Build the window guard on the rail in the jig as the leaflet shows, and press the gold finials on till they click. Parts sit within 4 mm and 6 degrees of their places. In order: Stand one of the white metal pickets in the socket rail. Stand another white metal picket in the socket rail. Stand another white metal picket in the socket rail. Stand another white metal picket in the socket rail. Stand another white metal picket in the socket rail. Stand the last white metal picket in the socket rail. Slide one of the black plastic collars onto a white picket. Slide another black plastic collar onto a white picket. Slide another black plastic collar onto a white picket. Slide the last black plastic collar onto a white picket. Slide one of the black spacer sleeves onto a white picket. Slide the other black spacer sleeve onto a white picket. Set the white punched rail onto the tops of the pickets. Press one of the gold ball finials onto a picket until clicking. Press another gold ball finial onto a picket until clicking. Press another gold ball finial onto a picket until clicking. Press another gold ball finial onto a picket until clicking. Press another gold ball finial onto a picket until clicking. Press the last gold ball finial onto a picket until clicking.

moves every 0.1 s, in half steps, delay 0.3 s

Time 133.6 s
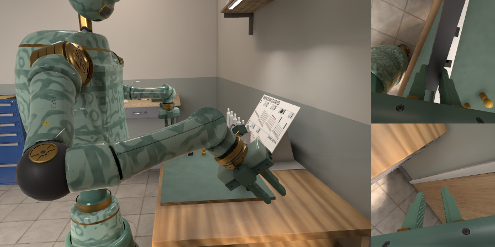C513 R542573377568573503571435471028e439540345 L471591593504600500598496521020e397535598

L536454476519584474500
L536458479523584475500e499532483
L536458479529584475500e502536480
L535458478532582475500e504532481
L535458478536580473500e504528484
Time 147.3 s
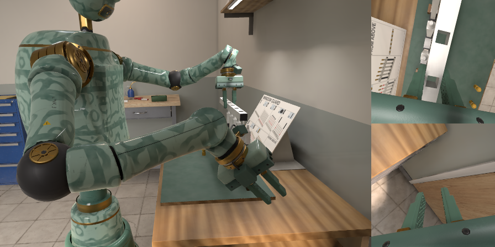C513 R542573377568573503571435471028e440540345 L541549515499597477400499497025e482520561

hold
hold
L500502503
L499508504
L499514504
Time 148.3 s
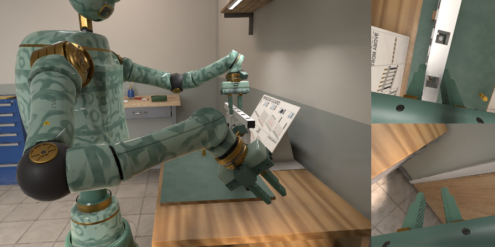C513 R542573377568573503571435471028e439540345 L545555511500597476400500497025e483524556

L500510500
L499512499
L497518500
L499524501
L500528500
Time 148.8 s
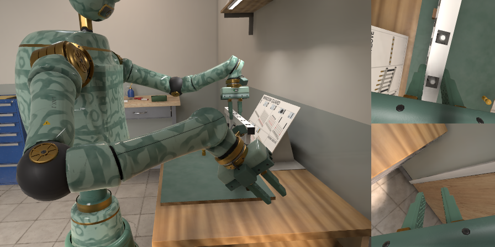C513 R542573377568573503571435471028e439540345 L545560511501597476400500496025e482528555

L499530499
L499526499
L497520500
L497510500
hold
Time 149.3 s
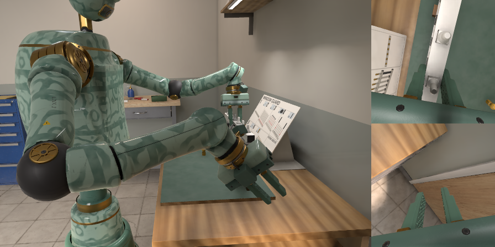C513 R542573377568573503571435471028e439540345 L545568511500597476400500497025e481532554

L500498500
hold
hold
L497500500500500500512
hold
hold
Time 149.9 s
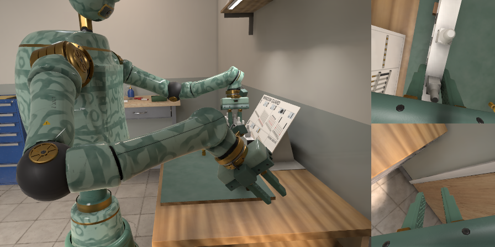C513 R542573377568573503571435471028e439540345 L545571511501597476400500497025e480533554

hold
L500494500
L500466503
L499434504
L493404510499498499500
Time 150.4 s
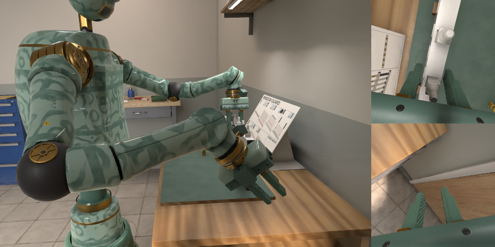C513 R542573377568573503571435471028e439540345 L544571511500597476400500497037e480533554

L488394519499492499500
L471424534497482494500
L455464548493468490509e456510579
L441518557488454486500e423554592
L434558562482442484500e391576593
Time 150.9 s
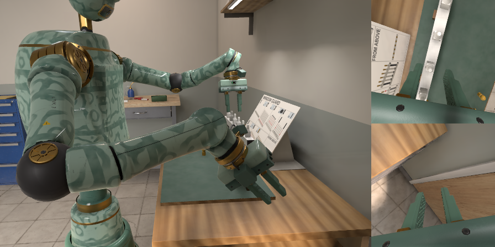C513 R542573377568573503571435471028e439540345 L543550514503597476400502492037e482523559

L434576562477438481500e369580585
L436580560474436481500e351572574
L438580557471440481500e345554558
L442580556470444483500e342522555
L449586548471454484500e360506539
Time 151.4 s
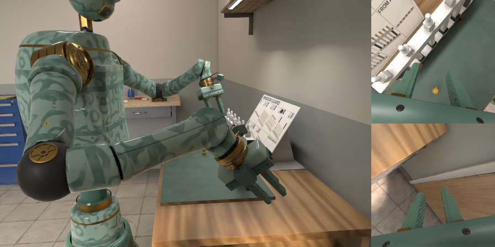C513 R542573377568573503571435471028e439540345 L527560529532590470417511445046e458537583

L458594540474464487500e380518511
L475588523483478492500
L489572509491490497500
L499542501
hold
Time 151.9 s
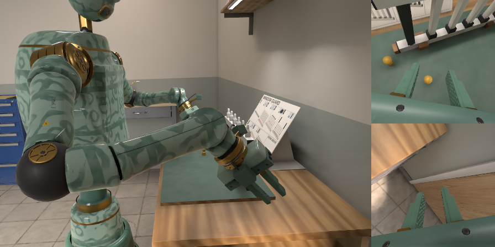C513 R542573377568573503571435471028e439540345 L513584542558575468451501413046e420545594

L499502499
hold
L500502500
L506518497
L511536494
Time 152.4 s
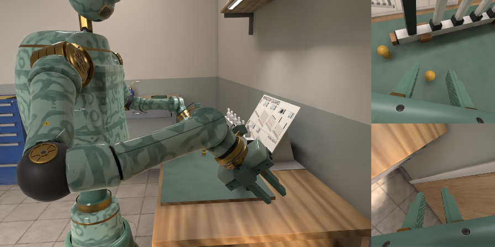C513 R542573377568573503571435471028e440540345 L513591543559574468453499412046e415549591

L511546494
L507550496
L503540497
L499530499
L499516501
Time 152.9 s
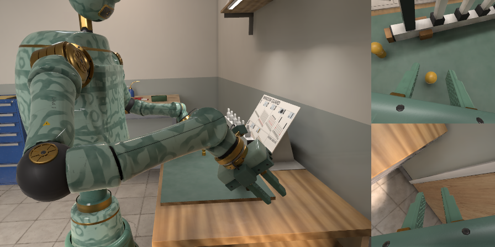C513 R542573377568573503571435471028e440540345 L515599542559574468453499412046e416553588

L500506500500500500460
L500500500500500500460
L500500500500500500460
L500500500500500500490
L499496499500500500490
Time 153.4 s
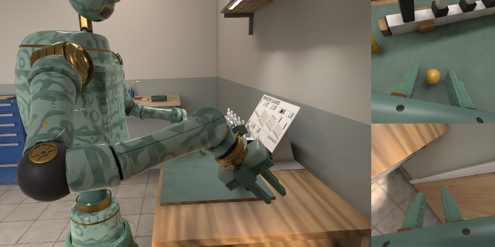C513 R542573377568573503571435471028e440540345 L515605541559574468453499412029e416556585

L500470494500500500490
L504436487
L514414464e530496500
L525406438
L531406417
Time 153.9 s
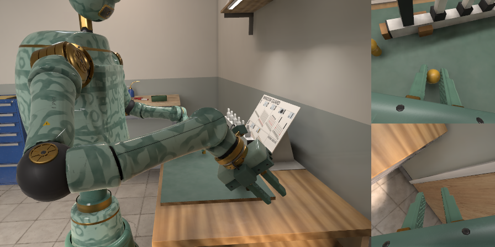C513 R542573377568573503571435471028e440540345 L515601540559574468453499412020e416555586

L534412408
L539416405
L542418408
L545418408e606498427
L548422411e602488420
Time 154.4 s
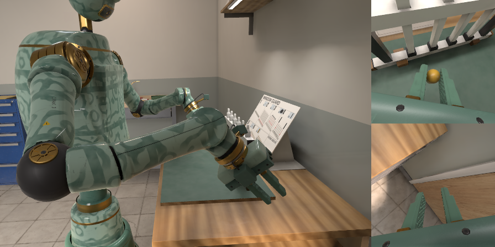C513 R542573377568573503571435471028e440540345 L524574519559574468453499412020e438557578

L551422411
L553422410499500499500
L555428415
L551442422
L540472442
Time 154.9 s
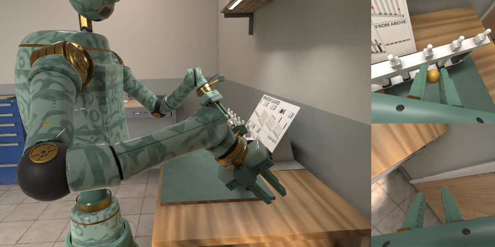C513 R542573377568573503571435471028e440540345 L536555496559574468452499412020e461554561

L526500467
L512508487
hold
L499502501
hold
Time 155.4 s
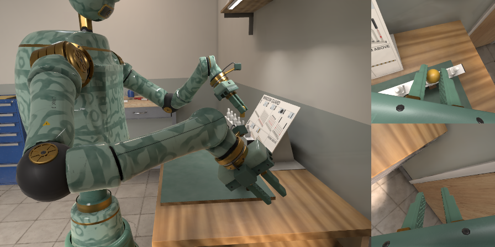C513 R542573377568573503571435471028e440540345 L547546480559574468453500412020e476545544

hold
L500506503
L500512503
L499516501500500497500
L500516500
L500516500
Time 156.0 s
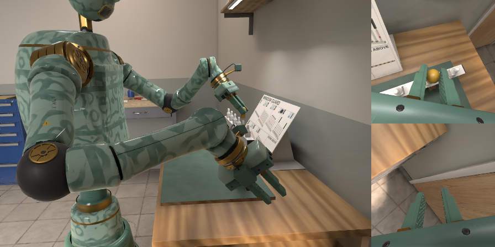C513 R542573377568573503571435471028e439540345 L548547480559574468453499412020e476546544

L497516500
L499510501
hold
hold
L499502499
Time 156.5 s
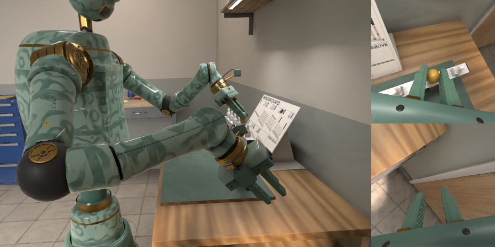C513 R542573377568573503571435471028e439540345 L548552480560573468453500412020e473548545

L500506500
L500508500
L500512500
L503516500
L504520498
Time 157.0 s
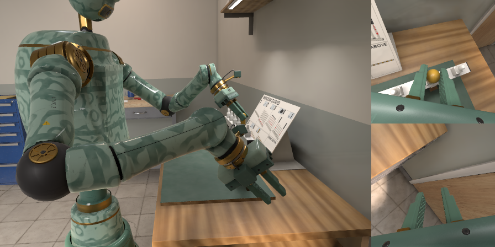C513 R542573377568573503571435471028e439540345 L548552480560573467453500412020e473549545

L503520500
hold
L499510501
L497502503
L499498501
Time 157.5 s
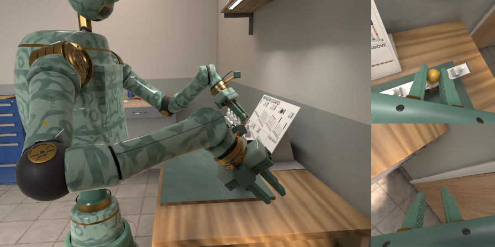C513 R542573377568573503571435471028e439540345 L548553480561572467453500412020e473549545

L499494501
hold
hold
hold
L500502500
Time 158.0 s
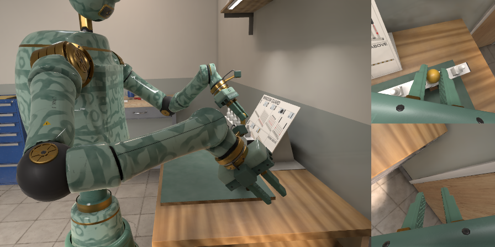C513 R542573377568573503571435471028e439540345 L548552480560573468453500412020e473549545

L500506500500500500516
hold
hold
L499502501
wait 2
L497494500
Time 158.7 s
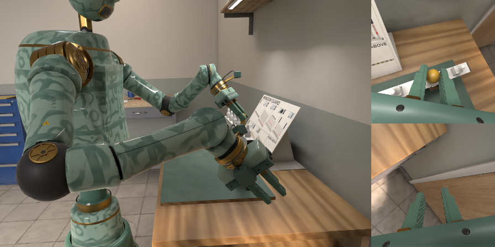C513 R542573377568573503571435471028e439540345 L548553480560573467453500412020e473549545

L490470505
L482446513
L470434535
L460440558
L455468584e478498564
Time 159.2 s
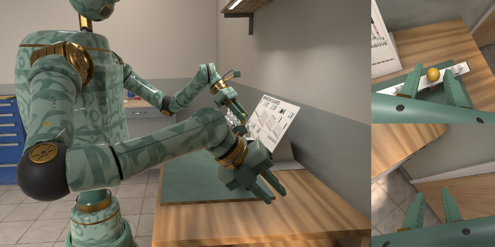C513 R542573377568573503571435471028e439540345 L547551481560573467453500412036e473548545

L453496601500500503510e456512579
L454522608
L460536608
L467546606e415524574
L474554604e409524560
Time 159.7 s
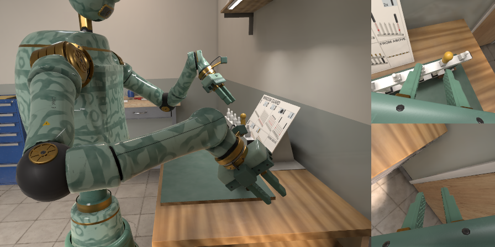C513 R542573377568573503571435471028e439540345 L536540498560573467453499412047e469546559

L485562601e411520548
L492568599e416518537
L500574593e427518522
L507578589e441516511
L510582589503498500500e453514503
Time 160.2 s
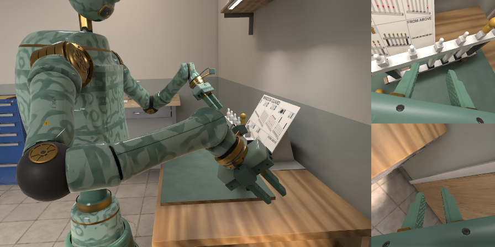C513 R542573377568573503571435471028e439540345 L529553527559574467452499412046e446553578

L512582587e465514497
L511582582e477514492
L511584573e487514491
L512572549e497512486
L508554524e502512483
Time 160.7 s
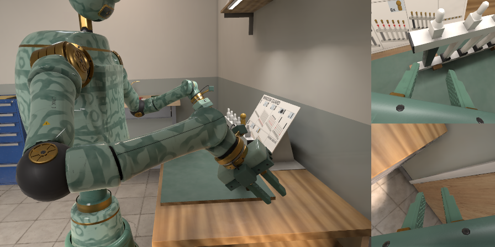C513 R542573377568573503571435471028e439540345 L531574551559574468453500412046e431557581

L503530508501500501500
hold
hold
L500498500
L501502499
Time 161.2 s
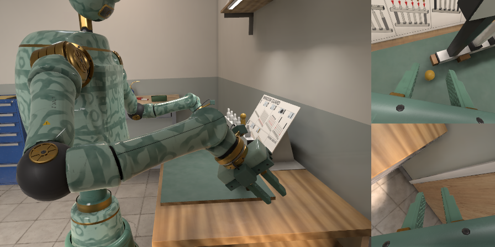C513 R542573377568573503571435471028e439540345 L533591563559574468453500412046e429560578

L507520496
L512538492
L513546495
L507546496
L501538499
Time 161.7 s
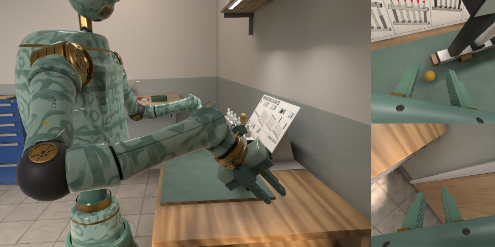C513 R542573377568573503571435471028e439540345 L534594562559574468453500412046e430560577

L500528500
L500516500
L500506500499498499460
L499500501500500500460
L499500501500500500460
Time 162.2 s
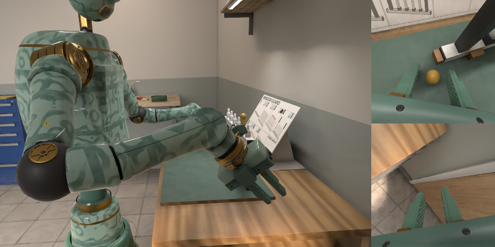C513 R542573377568573503571435471028e440540345 L536605562559574468453500412046e431563573

L500498500500500500479
L499494499
L498470496
L495442490e496494513
L488418472e493492516
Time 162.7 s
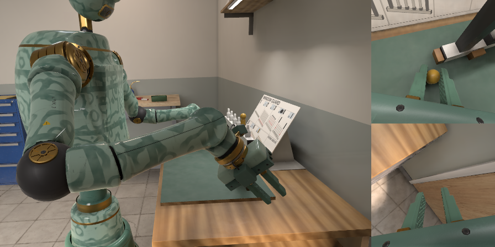C513 R542573377568573503571435471028e439540345 L536604562559574468453500412020e431563573

L478406450
L475406433
L475410424
L483414419e526490502
L494414418e545490493
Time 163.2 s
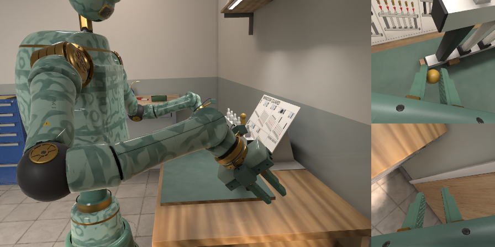C513 R542573377568573503571435471028e440540345 L532586554559574469453500411020e430561576

L511414420e567484486
L526414420e586478479
L540416422e598470468
L550424429e598466460
L551434433e589466452
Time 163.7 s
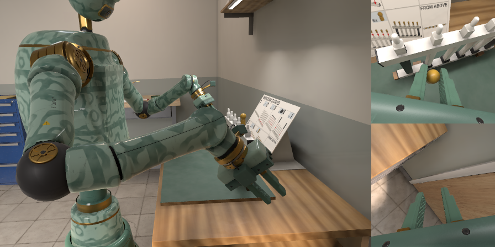C513 R542573377568573503571435471028e440540345 L531562532559574468453500412020e439558576

L549446439
L535478456
L522504477
L510508493
L501504499
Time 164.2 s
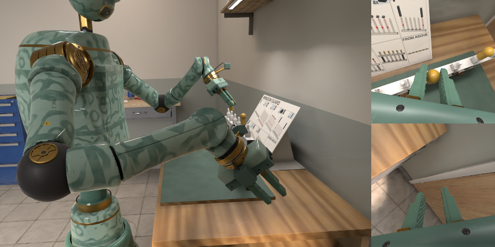C513 R542573377568573503571435471028e440540345 L544545514559575468453500412020e464549565

hold
hold
L500504500
L500512500
L500516500
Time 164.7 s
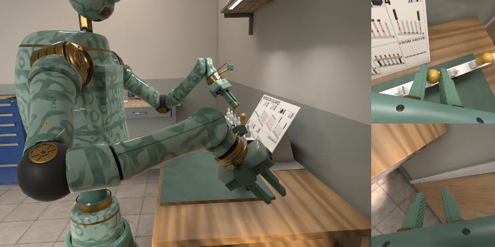C513 R542573377568573503571435471028e440540345 L546547512559574468453500412020e466549562

L497516500
L497516500
L500514500
L500508500
hold
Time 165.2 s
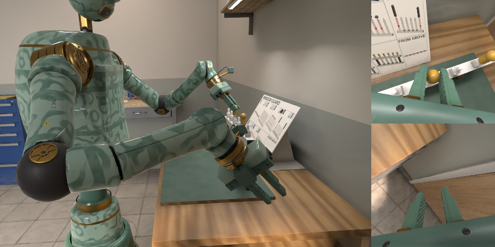C513 R542573377568573503571435471028e439540345 L546550512559574468453500412020e464551562

hold
L499502501
L499506501
L500508500
L501512499
L503516497
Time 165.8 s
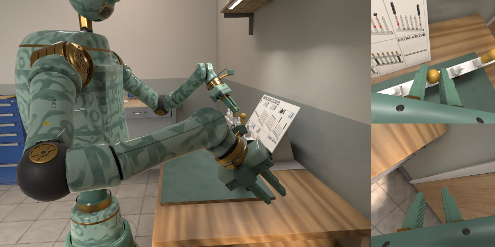C513 R542573377568573503571435471028e440540345 L547552512559574468453500412020e463552562

L504520498
hold
L501516501502500504500
L499510501
L497502503
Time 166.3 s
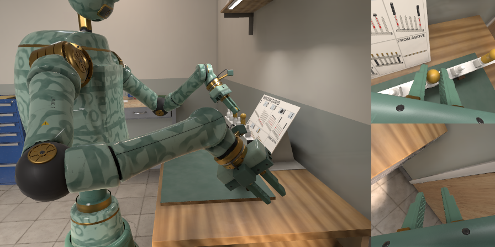C513 R542573377568573503571435471028e439540345 L547553512560573468453500412020e463552561

L499498501
L500494500
hold
L497496500
hold
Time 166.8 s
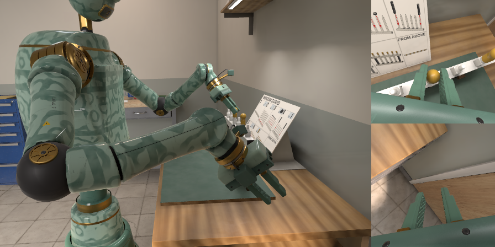C513 R542573377568573503571435471028e440540345 L547553512559574468453499412020e463552562

hold
L500502500
L500506500500500500516
hold
hold
